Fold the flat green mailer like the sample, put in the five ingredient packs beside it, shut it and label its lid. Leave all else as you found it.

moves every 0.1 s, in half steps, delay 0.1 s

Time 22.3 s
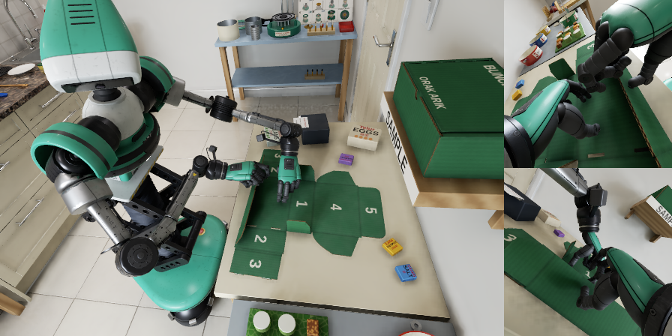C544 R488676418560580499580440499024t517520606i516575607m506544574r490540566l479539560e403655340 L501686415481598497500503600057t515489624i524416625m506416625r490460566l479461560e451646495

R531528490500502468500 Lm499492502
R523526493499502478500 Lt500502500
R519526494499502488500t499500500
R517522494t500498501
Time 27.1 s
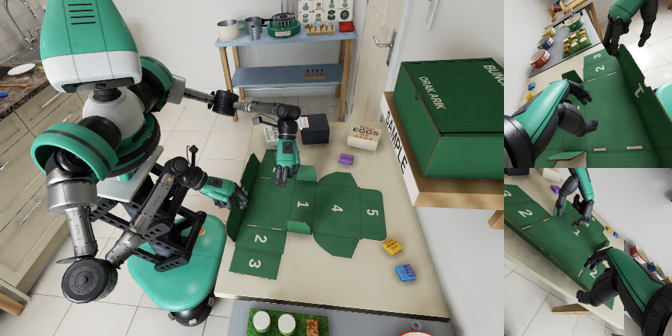C544 R460668387506600500599494491050t515514624i523578625m506580625r490540566l479539560e387640318 L500667418481598499492500600042t515481624i523424625m506424625r490460565l479461559e453641501

R483496446501512510500t500501500m500499500 L467482544505458495500
R483496446499512510500t501508499i500494499m500497499r500501498l500500499 L461494555505448493500
R489498461499508506500t500501500i500499500m500499500r500501500l501500500 L459502560505444493500
Rl500500501 L457504560505444493500
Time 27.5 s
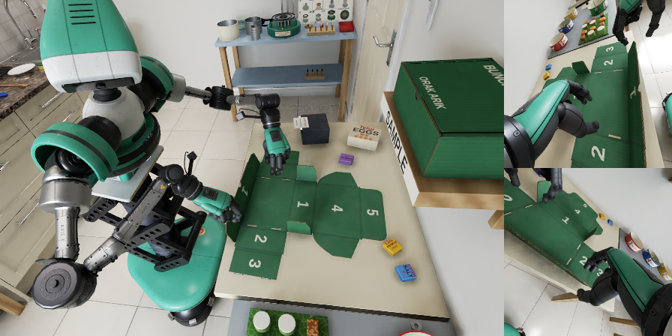C544 R457667376500600500599500483041t515520624i523574625m506577625r490540565l479539559e379633313 L493665429487599497457498590045t515483624i524423625m506423626r490460566l478461560e445644518

Rr500500501l500500501 L457504560505442493500e453494578
Re504494498 L457504560507442493500
R500500500 L457504558507442493500
L457502558507442493500
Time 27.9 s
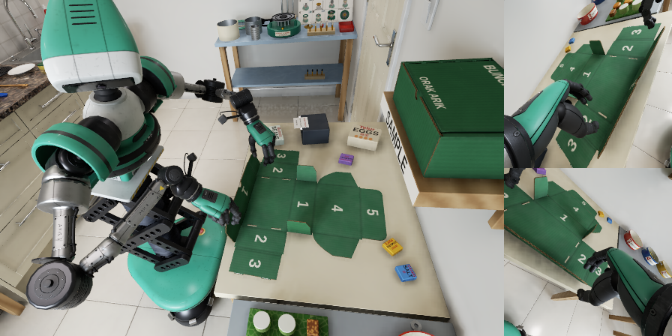C544 R457667376500600500599500483045t515517624i523576625m506577625r490540566l479539560e379632313 L485665441494600497427498568045t515483624i524423625m506423626r490460566l478461560e437643531

L459502556505446493500
L464502551505450495500
L474504537506462497500
L485502522504478498500
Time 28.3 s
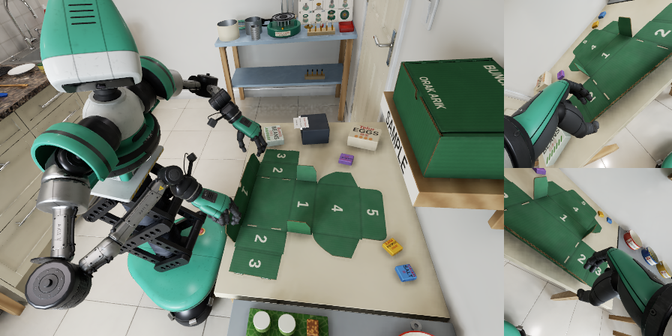C544 R457667376500600500599500483045t515517624i523576625m506577625r490540566l479539560e379632313 L477666453500600499406500533045t515483624i524423625m506423626r490460566l478461560e428641540

L493502509502490500500
hold
L500500500
hold
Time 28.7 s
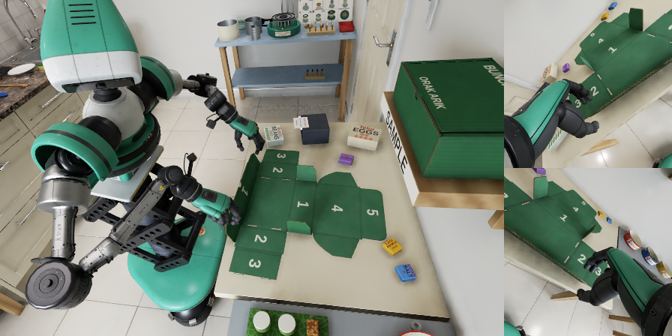C544 R457667376500600500599500483045t515517624i523576625m506577625r490540566l479539560e379632313 L476666454500600500404500529045t515483624i524423625m506423626r490460566l478461560e428641541

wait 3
R498500500
hold
hold
R506514499500502500500t500501500i500499500m500499500 L506516497t500498500i500501500m500502500
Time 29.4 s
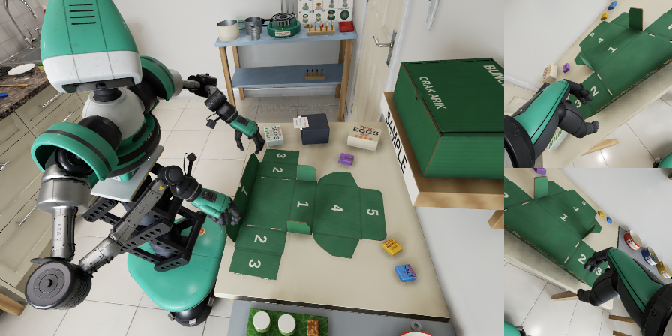C544 R457667376500600500599500483045t515517624i523576625m506577625r490540566l479539560e379632313 L476666454500600500404500529045t515483624i524423625m506423626r490460566l478461560e428641541

R514530498t500505500i500495500m500495500 L514530496500502500500t500494500i500505500m500505500
R518536498 L518538496m500506500
R516534496t500505500i500495500m500495500 L516534496t500495500i500505500m500506500
R512530499t500504500i500495500m500495500 L512528497t500496500i500505500m500506500
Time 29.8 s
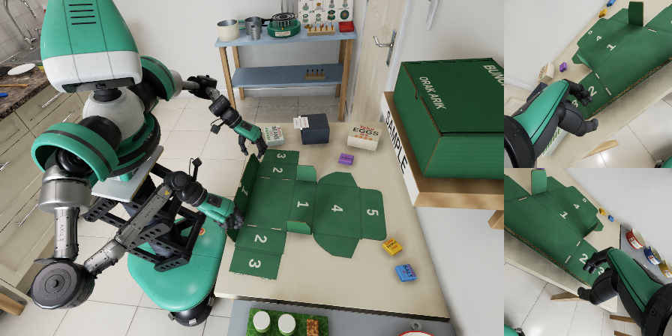C544 R460674375500600500598500482035t515522624i523571625m506572625r490540566l479539560e380635314 L479673453500600500404500529034t515478624i524428625m506429626r490460566l478461560e427643540

R508522499t500504500i500495500m500495500 L510522497t500496500i500505500m500506500
R504510500t500504500i500495500m500495500 Lt500496500i500505500m500506500
Rt500504500i500495500m500495500 Lt500496500i500505500m500506500
R500500500t500504500i500495500m500495500 Lt500496500i500505500m500506500
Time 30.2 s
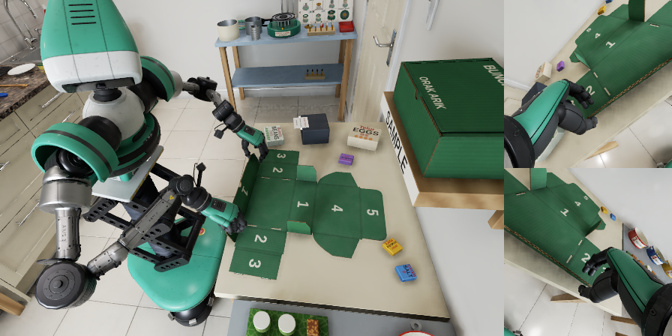C544 R461677375500600500598500482025t515526624i523566626m506567625r490540566l479539560e380636315 L480676453500600500404500530024t515474624i524434626m506436626r490460566l478461560e427644539

Rt500505500i500495500m500495500 Lt500495500i500505500m500506500
Rt500505500i500494500m500495500 L500500500t500495500i500505500m500506500
Rt500505500i500494500m500495500 Lt500495500i500506500m500506500
Rt500505500i500494500m500495500 Lt500495500i500506500m500506500
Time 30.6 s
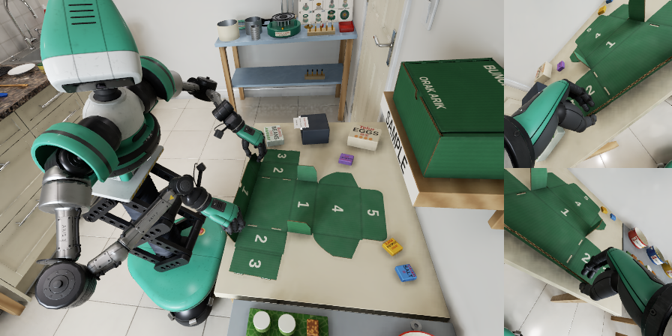C544 R461677375500600500598500482012t515532625i523558626m506559625r490540566l479539560e380636315 L480676453500600500404500529010t515468625i524441626m506444626r490460566l478461560e427644539

Rt500505500i500494500m500495500 Lt500495500i500506500m500505500
Rt500505500i500494500m500495500 Lt500494500i500506500
Rt500505500m500495500 Lt500495498i500503499m500503498
Rt500506498i499496498m500498499l500500499 Lt501485494i498506497m499508495r500499498l501500498
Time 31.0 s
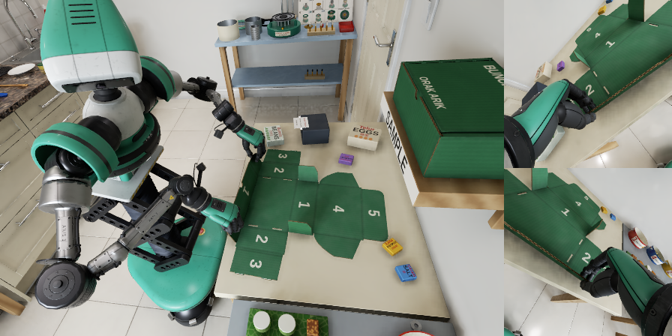C544 R461677375500600500598500482003t515536625i524553627m506554626r490540566l479539560e380636315 L480676453500600500404500529002t515465625i524447626m507448626r490460566l478461560e427644539

R502500500500498500500t501516494i498491496m500495496r500500498l500500498 L502500500500504500500t503475489i497510494m498513492r500500497l501500497
R506498499500488498500t503525489i496486494m499491494r500500497l501500497 L506498497500516496500t503473488i497512494m498514492r500500497
R512496499497474494500t503527488i496484493m499490494 L512494497499528494500r500500497l501500497
R516494500497458492500i496483492m499490494r500500497l501501497 L515492492499540492500r500500497
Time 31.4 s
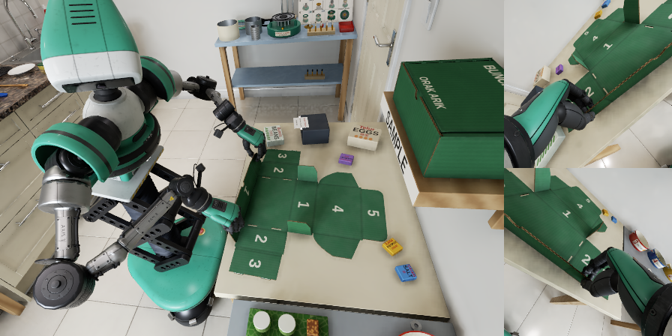C544 R463677375502600499600498491000t515539624i524553626m505552624r490540563l479539557e379634314 L482676452503600500408502540000t515462624i523448624m507450625r490460563l479461557e426642541

R520492501495450493500m500490495r500500497 L517492490499550490500r500500497l500500498
R521492503495446491500l500500498 L516492486501554490500t502475489r500500497l500500498
R519492508495446491500r500500497l500500498 L514492486501554490500
R517494510495446493500 L512494484501554492500r500499497l500499498
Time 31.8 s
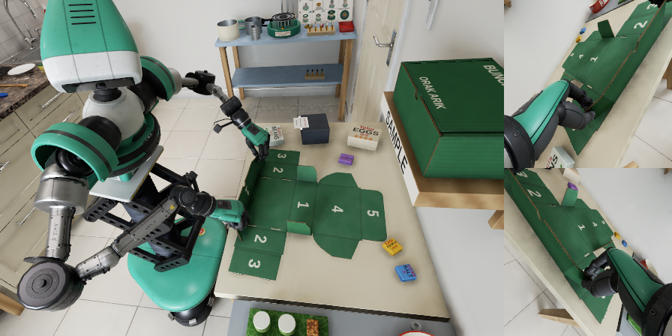C544 R467676375508600497597493525000t514539624i520552626m505551624r491540561l479540555e376630312 L485674450509600499427507568000t516462624i523448624m508450625r490460560l479461554e426638544

R518496512493444495500r500501497l500501498 L510494483503554494500
R518496512494444497500 L510494481505554493500
R518496512494446499500 L507496479505554495500r499499499l500499499
R516496514492446499500t505526488r499501498l500501498 L505496479506554497500
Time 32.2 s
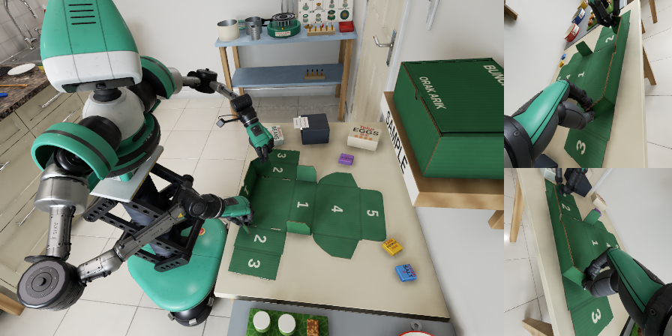C544 R471675378513599497578492561000t514539624i520552625m505551624r491541558l479541553e378628311 L488673446514599497459508591000t516462624i523448624m508450625r490459557l479460552e429636543

R512496517492446501500 L503496479506554499500
R510498517492446503500 L501496480508554499500i498510496r500499499l500499499
R510498517492444503500 L501496478508554499500
R510498519492444501500 L499498478506554499500
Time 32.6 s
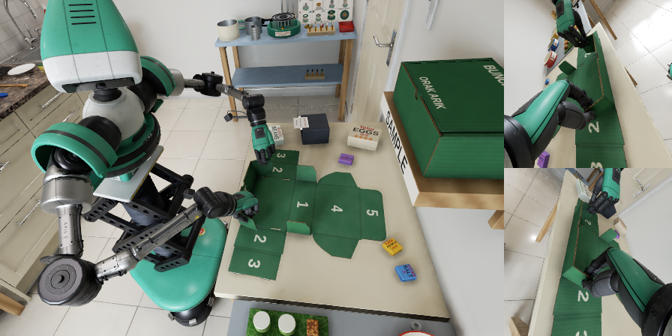C544 R474674382513599497543497590000t514539624i520552625m505551624r490542556l478542551e389632315 L488673441514599497503502600000t516461624i524448625m508450625r490458556l478458551e438638534

R508498519492446501500 L497500478506554499500
R504500520492446503500 L496500480508554497500
R503502522492446503500e552502526 L492500481508554497500
R501502522492446501500 L490500481508554499500
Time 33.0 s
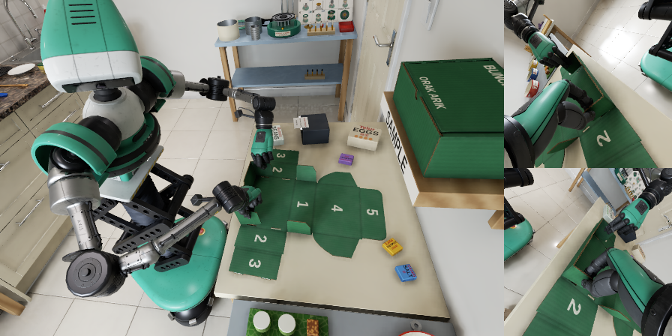C544 R475674386513599497504502600000t514539624i520552625m505551624r490542556l478542551e400634320 L487673437514599497542497591000t516461624i524448625m508450625r490458556l478458551e445639524

R499502520492446501500 L490500483508554499500
R497502521492446503500 L488500483508554499500
R495502521492446503500 L486502484508554499500e528488454
R492504519492446503500 L484502486508554499500e527486456
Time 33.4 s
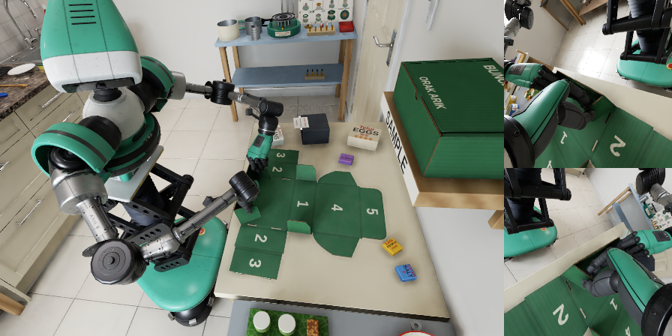C544 R475674390514599497469507595000t514539624i520552625m505551624r490542556l478542551e407634325 L485673434514599497571492570000t516461624i524448625m508450625r490458556l478458551e450639516

R490504517492448503500 L484504488508552499500m496514492r500499500e521488457
R490502515492454501500 L485502490506546499500
R492502513494462501500t503525488m500491495r500501500 L487502492506538499500
R495502507496478502500 L491502495504522500500
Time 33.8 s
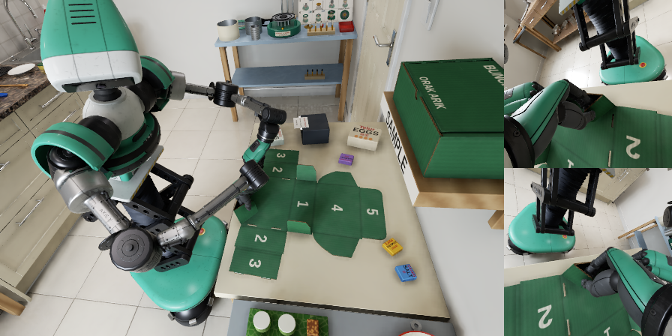C544 R473675394514599497437511577000t514540624i520552625m506551624r490542556l478542551e415633332 L482674431514599496591489539000t516461623i524448625m507450625r490457556l478458551e454636508

R498500502500494502500 L498500498500504500500
R503500496502516500500 L504496501498484500500
R507498489504536498500 L511496507496464500500
R510496483508556497500 L518494512492444501500
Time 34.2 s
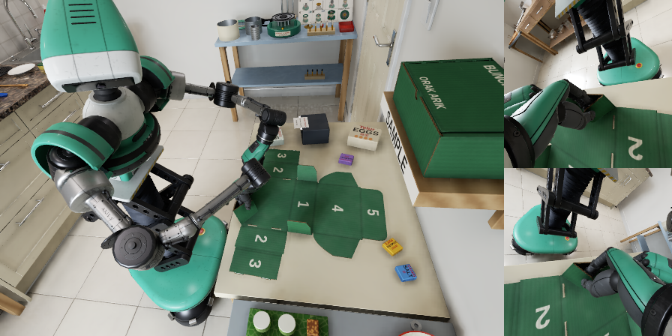C544 R473675393513599497442511581000t514540623i520552626m507551624r490543556l478542551e415634332 L483674432514599497589489545000t516461623i524448625m507450625r490457556l478458551e454636508

R511494476510570497500 L520494516490428501500
R509494473510576497500e439498451 L521494522490422503500
R504494471512576497500e435494452 L517494524488424503500
R501496474512570497500e434492458 L513496525490430501500
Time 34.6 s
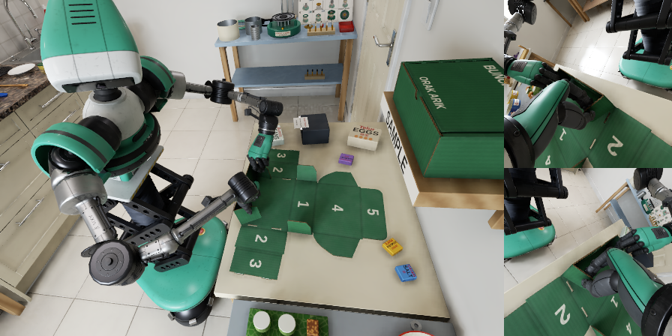C544 R475674387513599497492504600000t514540623i520552625m507552624r490543556l478542551e403634322 L487673436513599497553496585000t516461623i524448625m507450625r490457556l478458551e447639521

R497498476508562497500 L509498523492438501500
R496498484506544497500 L504498516494456501500
R497500492504524500500 L501500508496476500500
R500500496502510500500t502524489i499483492m498489494 L502498504498490500500
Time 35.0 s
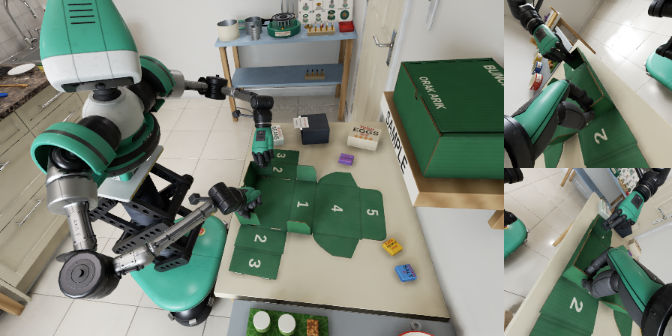C544 R475674384514599497524499597000t514540623i520552625m507552624r490543556l478542551e395632318 L488672439514599497523500597000t516461623i524448625m507450625r490457556l478458551e442639529

L502500502
Ri498486494m499490495
Ri496491496m502492496
hold
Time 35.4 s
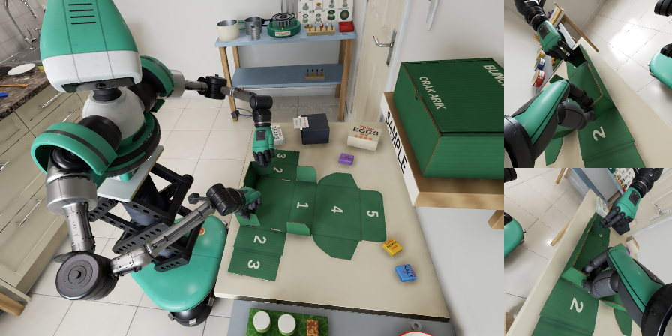C544 R475674383514599497527499596000t514539623i524551625m504552624r490543556l478542551e393632317 L488673439514599496520501598000t516461623i524448625m507450625r490457556l478458551e441639530

Ri496489495m501491495
Rt501515494i497493497m499494497 Lt501485494i498506497m498508495
Rt500502499i499498499m499498499 Lt500497499i500501499m500502499
Rt500499500i501500500m499500500 Lt500501500i500499500m500499500
Rt500499500i500501500m499501500 Lt500501500i500499500m501499500
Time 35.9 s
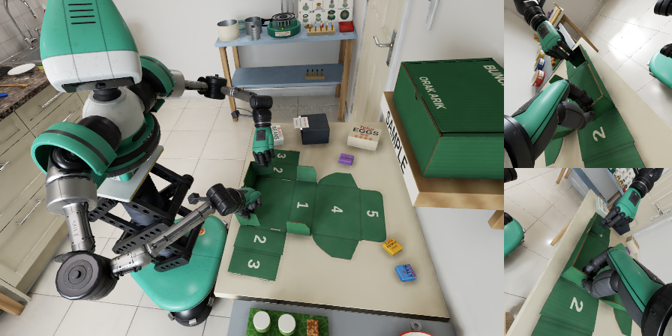C544 R475674383514599497527499596000t514538624i525552626m506553625r490543556l478542551e393632317 L488673439514599497520501598000t516462624i524446625m507449625r490457556l478458551e441639530

Rt500499500i500502500m499503500 Lt500501500i500498500m500498500
Rt499498500i500503500m500503500 Lt500502500i500498500m500498500
Rt500493500i500510500m500508500r500499502l500499502 Lt500508500i500492500m500490500r500501502l500501502
Rt500492500i500510500m501509500r500499504l500499503 Lt499513500i500487500m500484499r500503504l501502503
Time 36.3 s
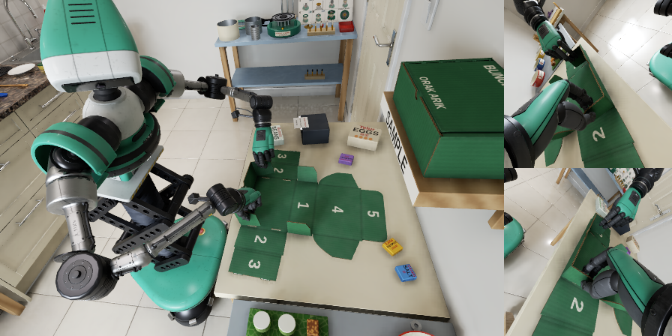C544 R475674383514599497527499596005t514535624i525555626m505556625r490542556l478542551e393632317 L488673439514599497520501598005t516465624i524444625m507446625r490457556l478458551e441639530

Ri499507500r500497505l500500504 Lt499516500i500483500m499482499r500502506l501502505
Ri499503500r500499506l500499504 Lm499487500l500501504
Rm501501501 Lt500505500
Rt501499501r500501503l500500502 Lr500500502l500500502
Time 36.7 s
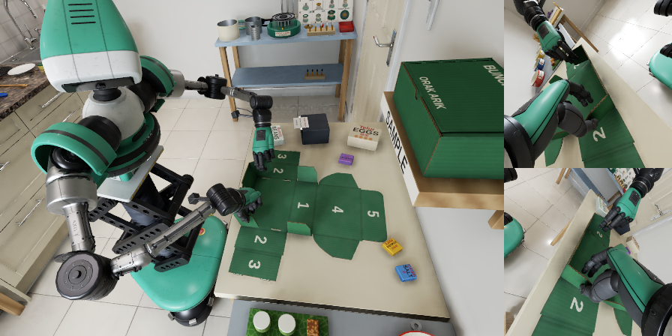C544 R475674383514599497527499596020t514528624i524564626m506564625r490540562l478541555e393632317 L488672439514599497520501598037t515480624i524428625m506428625r490459562l478460556e441639530

Rr500500502l501500502 Lr500500502
Rr500500502 Lr500500502l501500502
Lr500500502
Rl500500501
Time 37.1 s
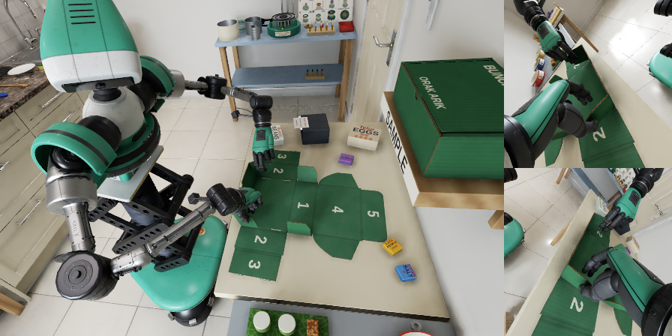C544 R475674383514599497527499596022t515527625i524564626m507564626r490540566l479540558e393632317 L488673439514599497520501598040t515481624i524426625m506426625r490459565l479460559e441639530

R500498500 L500496500
R500492500l500499501 L500488500l500501501
R500476500 L500470500
R500448500 L502446500
R501434506500506500500 L516438496
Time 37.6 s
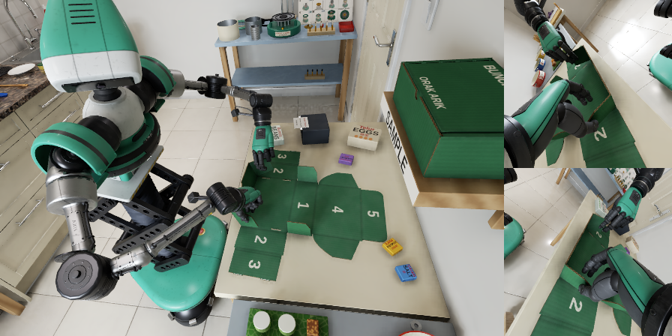C544 R475671383514599497527499596022t515527625i524564626m507564626r490540566l478539559e394632317 L488670439513599497520501598040t515481624i524426625m506426625r490460566l479461560e441638530

R500442518504520501500 L543456489
R504460534508536501500t500502500 L570482481500502498500e539488455
R508482549512556500500 L592504476e543488440
R506500564516568500500 L603514473501502496500
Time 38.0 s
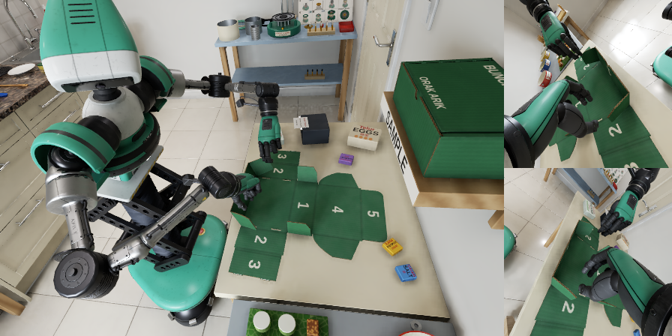C544 R475659388513599498545496589021t515528625i524564626m507564626r490540566l478539559e396629317 L499661437514599496521501598040t515481624i524426625m506426625r490460566l478461560e450634520

R503504570518572500500 L605518473501502496500
R497506573518568498500 L605518473500504496500
R489506574515562492500 L604516475
R481506577515556488500 L590514479499502494500
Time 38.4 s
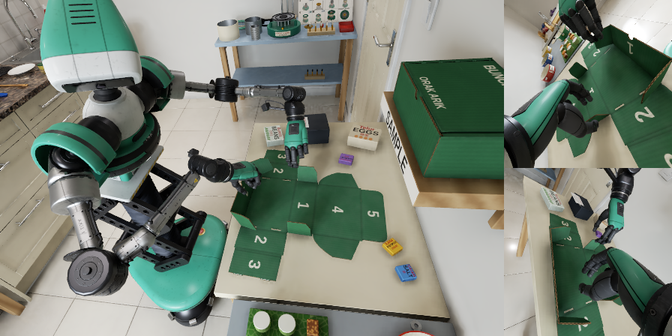C544 R476660402513599503579488560020t515529625i524564626m507564626r490540566l478539559e399634320 L519664431515599496523500597040t515481624i524426625m506426625r490460566l478461560e457631506

R470506582512550484500 L553508487
R461506588510546481500e542562577
R453508593509542477500e542562592 L502500502
R453516591506538471500e533562599
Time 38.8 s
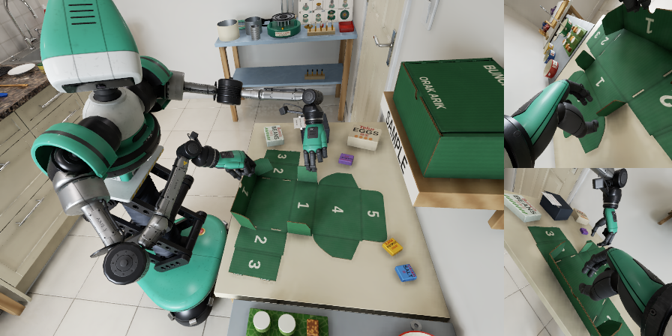C544 R471662419524597505594475525020t515529625i524564626m507564626r490540566l478539559e406646333 L531666428516599496524500597040t515481624i524426625m506426625r490460566l478461560e461626493

R465538577506532465500e511556587
R479558559505524459500e494546563
R491574539503516457500e482536536
R499576526501508460500e481526523
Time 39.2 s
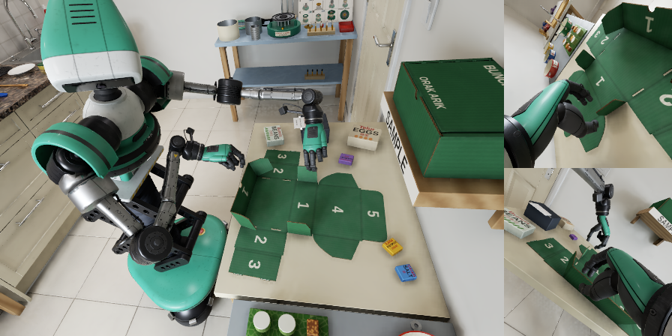C544 R464669436548588501588452501020t515529625i524564626m507564626r490540566l478539559e409658351 L531666428517598496524500597040t515481624i524426625m506426625r490460566l478461560e460626493

R502556516500504470500
R501530506500502484500
R500512502499500494500
hold
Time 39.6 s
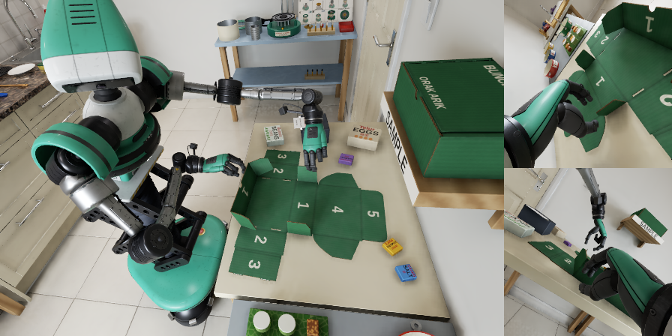C544 R464681439567575498575433497020t515529625i524564626m507564626r490540566l478539559e406663354 L532666428517598496524500597040t515481624i524426625m506426625r490460566l478461560e460626493

hold
hold
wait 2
R500496500
hold
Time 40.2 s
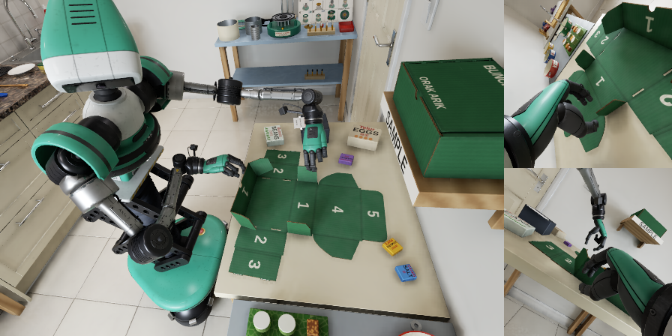C544 R465682439567575498574433498020t515529625i524564626m507564626r490540566l478539559e406663354 L531666428517598496524500597040t515481624i524426625m506426625r490460566l478461560e460626493

R500498500
hold
hold
R504506498 L498514500t500497500i500503500m500503500
R510510497 L498530502t500496500i500504500m500505500
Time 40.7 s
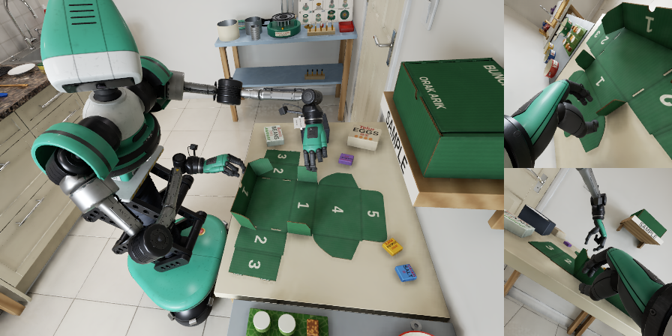C544 R465681439567575498575433498020t515529625i524564626m507564626r490540566l478539559e406662354 L531666428517598496524500597040t515481624i524426625m506426625r490460566l478461560e460626493

R512512497 L497538504t500496500i500504500
R512512497 L499536504t500496500i500504500m500505500
R510512497 L498530502i500504500m500505500
R506508497 L498524500t500497500i500504500m500505500
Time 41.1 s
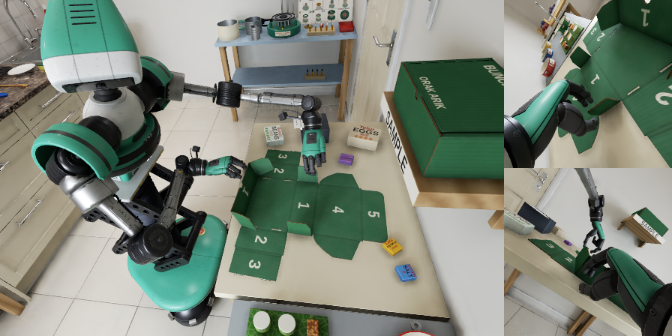C544 R467684439567575498574433498020t515529625i524564626m507564626r490540566l478539559e406662354 L531674429517598496524500597030t515476624i524431625m506432625r490460566l478461560e459630493

R502504500 L498512500t500497500i500504500m500505500
Lt500497500i500504500m500505500
R500500500 Lt500496500i500504500m500505500
L500500502t500496500i500504500m500505500
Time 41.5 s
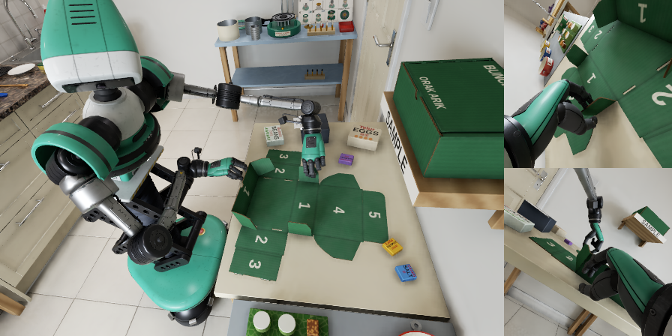C544 R468685438567575498574433498020t515529625i524564626m507564626r490540566l478539559e406662354 L531677429517598496524500597020t515473624i524436625m506438625r490460566l478461560e459631493

Lt500496500i500504500m500505500
Lt500496500i500504500m500505500
Lt500496500i500504500m500505500
Lt500496500i500504500m500505500
